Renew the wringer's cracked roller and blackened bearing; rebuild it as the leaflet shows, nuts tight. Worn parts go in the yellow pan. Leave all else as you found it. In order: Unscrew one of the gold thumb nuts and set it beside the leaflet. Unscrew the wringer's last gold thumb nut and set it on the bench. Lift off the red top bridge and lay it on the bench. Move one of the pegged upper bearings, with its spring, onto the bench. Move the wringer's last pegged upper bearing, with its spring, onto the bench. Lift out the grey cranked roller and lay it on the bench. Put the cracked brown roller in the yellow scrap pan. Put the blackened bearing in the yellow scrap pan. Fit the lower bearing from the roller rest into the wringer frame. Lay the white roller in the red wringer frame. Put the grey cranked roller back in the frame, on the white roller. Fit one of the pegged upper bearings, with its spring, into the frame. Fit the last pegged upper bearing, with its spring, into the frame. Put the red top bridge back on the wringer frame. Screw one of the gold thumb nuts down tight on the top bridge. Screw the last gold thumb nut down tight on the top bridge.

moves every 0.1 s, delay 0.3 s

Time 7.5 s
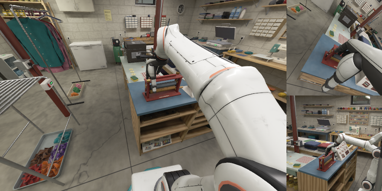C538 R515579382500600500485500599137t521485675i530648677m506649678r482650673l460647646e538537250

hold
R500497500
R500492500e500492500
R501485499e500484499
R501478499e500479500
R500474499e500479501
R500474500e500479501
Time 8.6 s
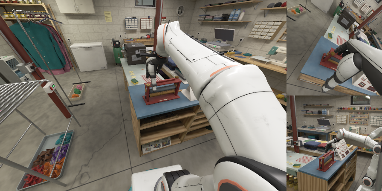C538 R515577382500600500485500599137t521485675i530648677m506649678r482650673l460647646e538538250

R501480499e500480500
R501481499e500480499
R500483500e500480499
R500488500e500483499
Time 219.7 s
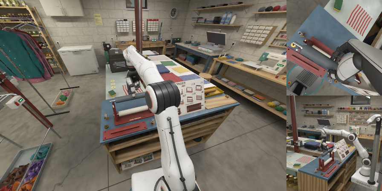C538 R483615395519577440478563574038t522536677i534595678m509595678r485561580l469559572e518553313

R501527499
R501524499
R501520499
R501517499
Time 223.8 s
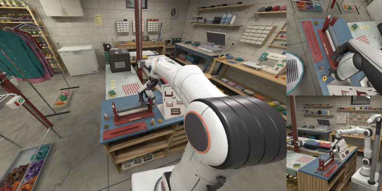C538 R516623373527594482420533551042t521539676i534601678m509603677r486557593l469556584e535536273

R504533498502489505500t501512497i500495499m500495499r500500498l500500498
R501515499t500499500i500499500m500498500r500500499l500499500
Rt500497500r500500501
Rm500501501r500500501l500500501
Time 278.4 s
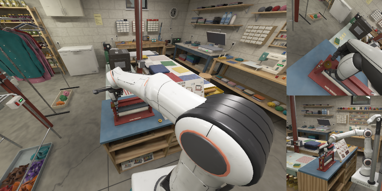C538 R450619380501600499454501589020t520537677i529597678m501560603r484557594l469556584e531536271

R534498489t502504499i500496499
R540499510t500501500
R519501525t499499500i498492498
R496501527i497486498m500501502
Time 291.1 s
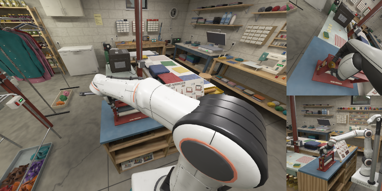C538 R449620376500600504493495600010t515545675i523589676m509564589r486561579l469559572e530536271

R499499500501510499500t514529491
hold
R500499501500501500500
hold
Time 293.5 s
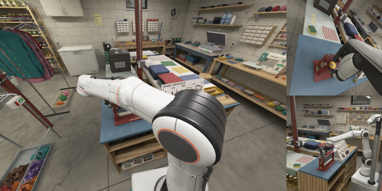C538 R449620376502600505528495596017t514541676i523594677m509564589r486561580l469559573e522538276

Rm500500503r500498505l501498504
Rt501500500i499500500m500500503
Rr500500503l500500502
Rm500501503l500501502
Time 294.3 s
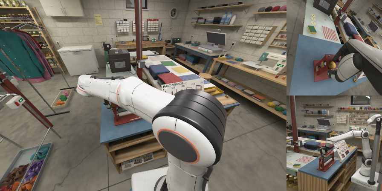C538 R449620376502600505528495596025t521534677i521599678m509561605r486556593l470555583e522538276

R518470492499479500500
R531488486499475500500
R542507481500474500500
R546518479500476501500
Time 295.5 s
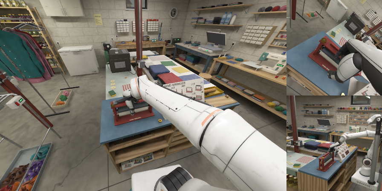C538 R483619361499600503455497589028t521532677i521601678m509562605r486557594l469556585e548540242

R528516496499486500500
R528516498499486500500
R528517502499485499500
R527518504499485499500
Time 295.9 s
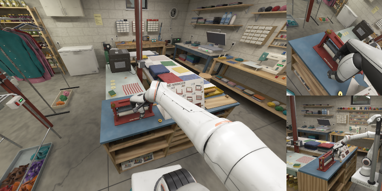C538 R495626357499600502437498577028t521532677i521601678m509562605r486557594l469556585e543541236

R527519505499485499500
R530521509499484499500
R536526515499480499500
R540530520499478498500
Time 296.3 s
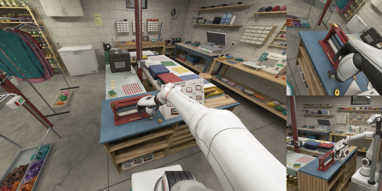C538 R506633358498600501421498561028t521532677i521601678m509562605r486557594l469556585e536539242

R539530523499478498500
R539530524499477498500
R535528523499479499500
R530524519499483499500
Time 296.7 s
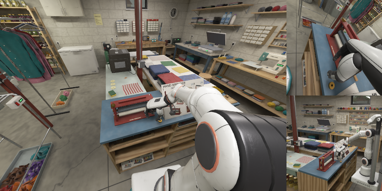C538 R522644365499600501406499534028t521532677i521601678m509562606r486557594l469556585e536536264

R520515512500489498500
R507506504
hold
R499499499500500499500
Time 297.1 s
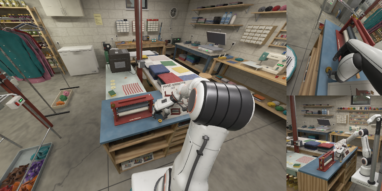C538 R536656374499600499400499506028t521532677i521601678m509562606r486557594l469556585e543540290

hold
hold
R501506499
R502515500
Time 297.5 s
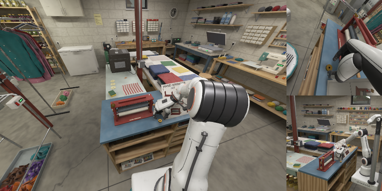C538 R537656375500600499400500504028t521532677i521601678m509562606r486557594l469556585e544541294

R501518500
R501515499
R500508499
R500502499501500499500
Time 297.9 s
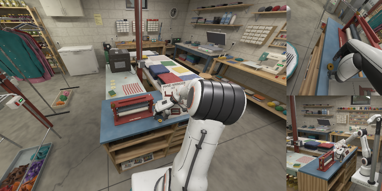C538 R537661375500600499400500504028t521532677i521601678m509562606r486557594l469556585e545542295

hold
R500499499t501501500i500498500
Rt501505500i500494500
hold
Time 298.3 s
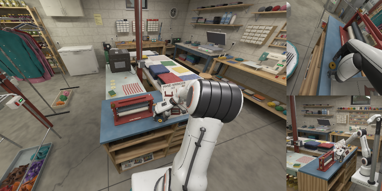C538 R537664375501600500400501504028t521532677i521601678m509562606r486557594l469556585e546543297

Rt500504500i500494500
Rt500504500i500494500
Ri500494500
Rt499504500i500494500
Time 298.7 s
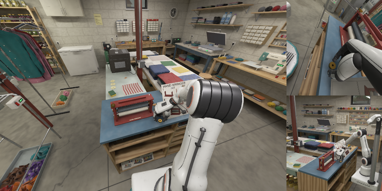C538 R537664375501600500400501504021t522537677i522596678m509562605r486557594l469556585e545543297

Rt500504500i501494500
Rt500504500i500498499
Rt501504499i501494498m499500499r500500499l501500499
Rt501509497i502489496m500500496r500500496l501500496
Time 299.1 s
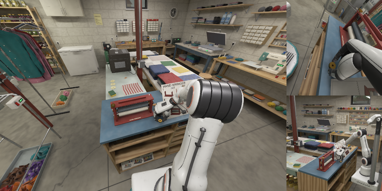C538 R537664375501600500400501504014t521541677i522590679m509562605r486557594l469556585e545543297

Rt501514496i502484495m500499495r500500496
Rt501515496i502485496m500500495r500500496l501501496
Rm500500495r500500496l501501496
Rm500500496r500500496
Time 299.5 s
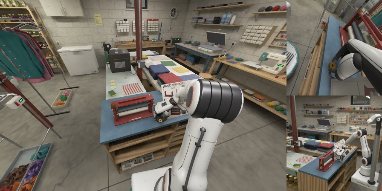C538 R538664375501600500400501504012t522541676i522587678m509562603r486557591l470556582e545543297

Rm500500496r500501496l500501497
Rm500500496r500501496l500501497
Rm500500496r499501496l500501497
Rm500500496r499501496l500501497
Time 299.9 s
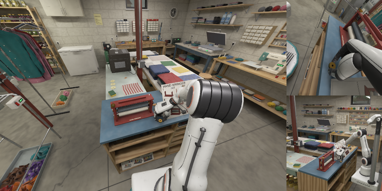C538 R537664375501600500400501504012t522542676i522587678m509562597r486557586l470557578e545543297

hold
R499499499m500501497r500502498l500501498
hold
hold
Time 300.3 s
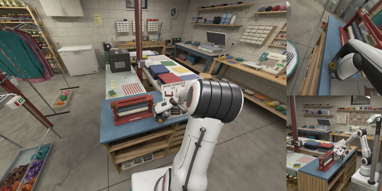C538 R537664375501600500400501504012t522542676i522587678m509562592r486558581l469559574e545543297

R499482497m500501499r499502499
R498465493500501500500
R493455481500504500500
R487453471500507500500
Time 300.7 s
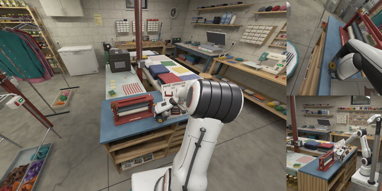C538 R537664374501600499400501504012t522542676i522587678m509563590r486560580l469559572e545543297

R482448476500510500500
R479446491499512500500
R479451515498512501500
R480457535498511501500
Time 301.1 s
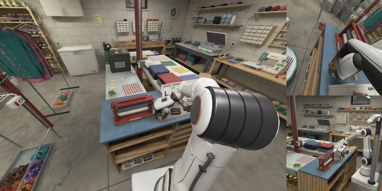C538 R533644366501600501401501512013t522542676i522587678m509564589r485561579l469560572e540537280

R482466549499510501500
R483472556500509501500
R484476558500508501500
R485477557501508500500
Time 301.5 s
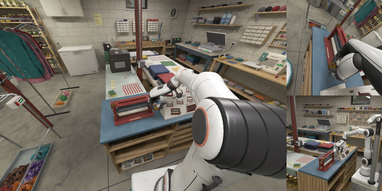C538 R524623375501600499404502529013t522542676i522587678m509564589r485561579l469560572e537536271

R486479552502508500500
R489484542502506501500
R493498527503504501500
R497511512
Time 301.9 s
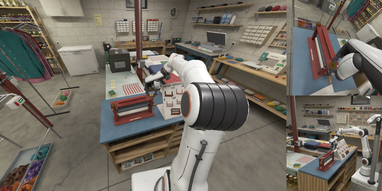C538 R518614397501600497408503540013t521542676i522587678m509564589r485561579l469560572e538539289

R500510503
hold
hold
Rt503515496i502486496
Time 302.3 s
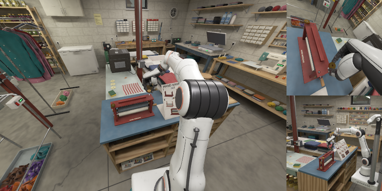C538 R514613409501600497411502545013t521542676i522587678m509564589r485561579l469560572e538543298

R500500499
R501504499
R502508499501501501500
R502511499
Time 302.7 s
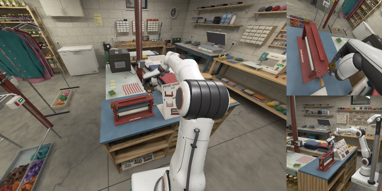C538 R515613410501600499411501545013t522542676i522587678m509564589r485561579l469560572e538542298

R501510498500502500500
R500506499500509500500t501514496
R500501499500518500500
R500500498500526500500
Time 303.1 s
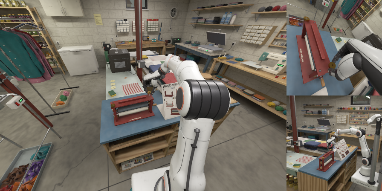C538 R515618410500600499411500546013t523542676i522587678m509564589r485561579l469560572e538542298

R500500499501531500500
R500500499501530500500
R500499498501524499500
R499499498501514499500
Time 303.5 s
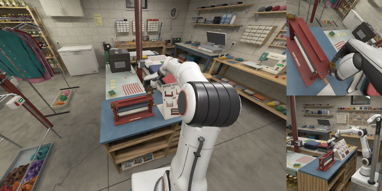C538 R515619410499600498430501571013t522542676i522587678m509564589r485561579l469560572e537540291

hold
hold
R500500499t502512498i501489497
Rt501504499i501496499
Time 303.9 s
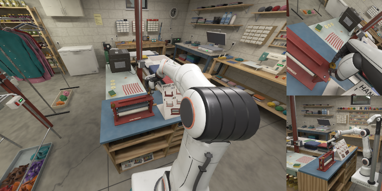C538 R515619410499600499454500589013t521542676i522587678m509564589r485561579l469560572e536538282

Rt500499500i500501500
Ri500501500
Rt500499500i500502500
Rt500498500
Rt500497500i499503500
Ri499502500
Rt501500500i499503500m500500503r500499502l500499502
Rt501502500m500498510r501497509l500497508
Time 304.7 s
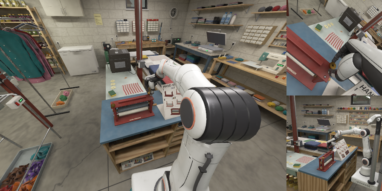C538 R515619410499600500453500588017t521539676i522590678m509564589r485561579l469560572e536538282

R500499498t500502500m500499507r501498506l500498505
R496499488m499499510r501496506l501497505
R494499479500500499500m499500508r500497505l502498504
R512499489l502498504
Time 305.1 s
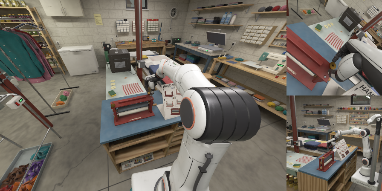C538 R515619410499600500453500588019t521538676i521594679m510563593r486559583l468558575e536538282

R532500508i500497499l501500503
R524501524i500492498m500500501r500501502
R497501527i500488497l500501502
R470500512i500496499
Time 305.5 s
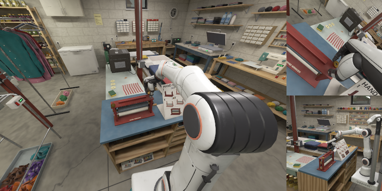C538 R515619405500600500453500588021t521539676i522601680m509562604r486555591l470555582e536537277

R460499491i500500501r499501501
R478498475t506506500i500501501m500500501
R505498471t509512499
R531499487t502504500
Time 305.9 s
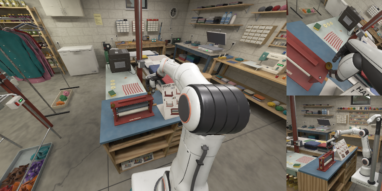C538 R515619414500600499453501588022t516534677i522593677m509562605r486556593l470555584e535538286

R540499508t499500500
R524501525
R497502528t499499500i500488498
R470500512i500496499
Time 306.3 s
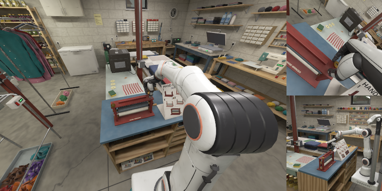C538 R515619405500600500453500588020t523540677i522600679m509562605r486557593l470556585e536537277

R460499491i500499500
R477498474t506506499i500501500
R505498471t509513499
R532499487t502504500
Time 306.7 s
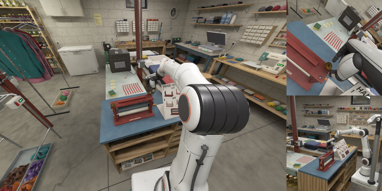C538 R515619414500600499453501588023t516533677i522593678m509562605r486557593l470556585e535539286

R540500509
R524501524t499499500
R496501527i500488498
R470500512i499496500
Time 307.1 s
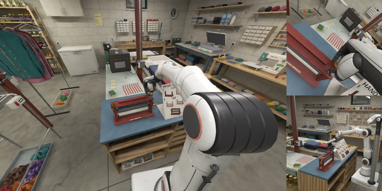C538 R515619405500600500453500588020t523540677i522600679m509562606r486557593l470556585e536537277

R460500491i499499500
R478498475i500501500
R505498472t507512499
R531499487t502504499
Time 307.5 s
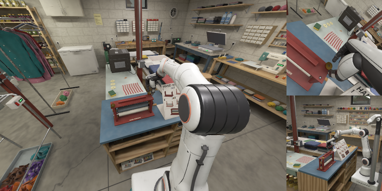C538 R515619414500600499453501588023t517534677i522593678m509562605r486557593l470556585e535538286

R541499508t500501500
R524501525t499499500
R496501528i500488498
R469500512i500496499
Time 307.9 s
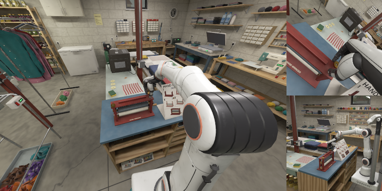C538 R515619405500600500453500588020t522540677i522600679m509562606r486557593l470556585e536537277

R460499490i500499500
R477499475
R506498472t508512499
R532499487t502504499i499500500
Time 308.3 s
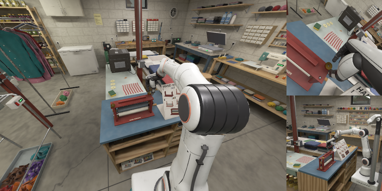C538 R515619414501600499453501588023t516533677i522593678m509562605r486557593l470556585e535539286

R540499508t500501500
R524501524t499499500
R495501527i500488498
R470500512i500496499
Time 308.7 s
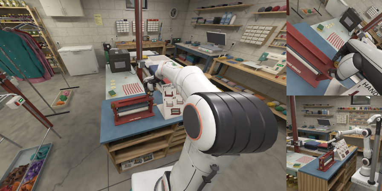C538 R515619405500600500453500588020t522540676i522600679m509562606r486557593l470556585e536537277

R461500491i500499500
R478498475i500501500
R502498471t507512499
R512499479t502504500
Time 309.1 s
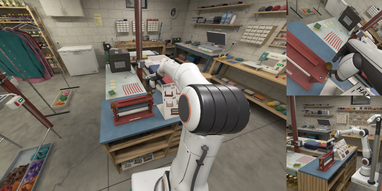C538 R515619414501600499453501588023t517533677i521593678m509562605r486557593l470556585e535538285

Rt500501500
R502500499t500499500
hold
R503499501500500500500t500499500
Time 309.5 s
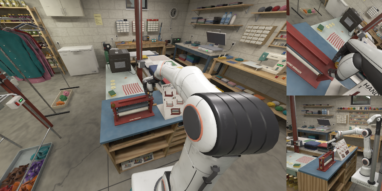C538 R512619404500600500454500589017t522540677i522594678m509562606r486557593l470556585e535537276

R519499507
R535500516
R525501525i499494500
R497501527i500488499
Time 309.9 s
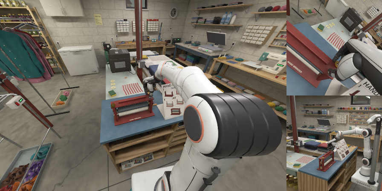C538 R513619404500600500453500588018t522539677i522594678m509562606r486557593l470556585e536537276

R469499512i500496500
R459499491i500500499
R478498474i500501500
R505498471t508513499
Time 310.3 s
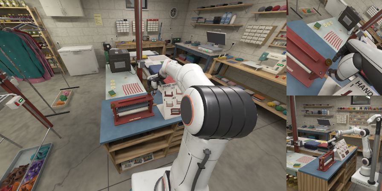C538 R519619413500600499453500588018t522539677i522594679m509562605r486557593l470556585e536538285

R531499486t502505499
R540499507t500501500
R524500524t499499500
R496501527i500488497
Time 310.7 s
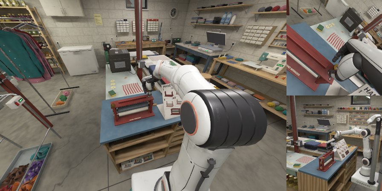C538 R512619406501600500453500588018t522539677i522593678m509562606r486557593l470556585e536537278

R470500512t499499500i499496499
R460499490i499500500
R477498474
R505498471t508512499
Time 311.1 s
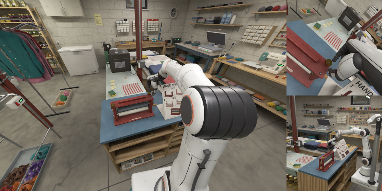C538 R519619413500600500453500588017t522540676i522594678m509562605r486557593l470556585e536538285

R531499487t502505500
R540499508t500501500
R524501524t499499500i500493499
R495501527i501489498
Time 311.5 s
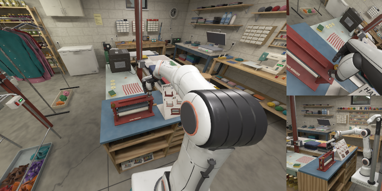C538 R512619406501600500453500588018t521538677i521594678m509562605r486557593l470556585e536537278

R469500512i500497499
R460499490
R477498474i500501500
R504498471t509513499
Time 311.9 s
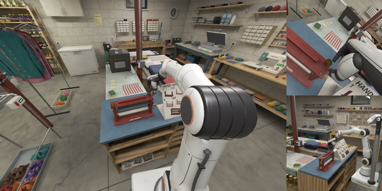C538 R519620413500600500453500588018t521539677i522594678m509562605r486557593l470556585e536538285

R531499487t503505499
R541499508t500501500
R524501524t499499500
R495501527i500488498
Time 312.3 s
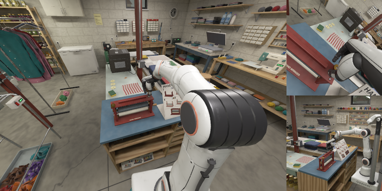C538 R512620406501600500453500588018t521539677i522594678m509562606r486557593l470556585e536537278

R469499512i499497500
R460499491
R478499474i500501500
R505498471t508513499
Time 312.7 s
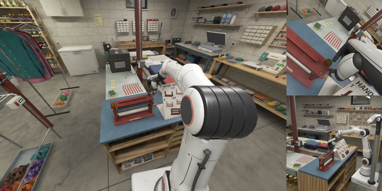C538 R519620413500600500453500588017t522540676i522594678m509562605r486557593l470556585e536538285

R531498486t502504499
R540499508t500501500
R523501524t499499500i499493499
R496501527i500488498
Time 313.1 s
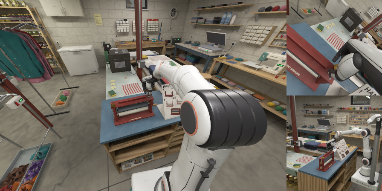C538 R512620406501600500453500588018t522539677i522594678m509562606r486557593l470556585e536537278

R470500512i500496500
R460499491i500499500
R477498475i500501501
R504498471t508512499i500501500
